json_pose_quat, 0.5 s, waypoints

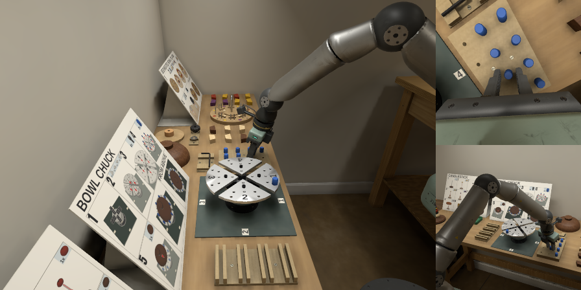R 604 -298 33, 23 -12 -97, -44 -90 0, 28. Base. Camera 715 541 556, 1 -87 -50, -100 0 -2
{"arm": {"position": [0.604, -0.298, 0.033], "rotation": [0.030, 0.965, -0.225, 0.128], "gripper": 0.028}, "base": [0.000, 0.000, 0.000]}

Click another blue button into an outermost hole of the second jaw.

{"arm": {"position": [0.605, -0.299, 0.032], "rotation": [0.029, 0.965, -0.225, 0.129], "gripper": 0.000}}
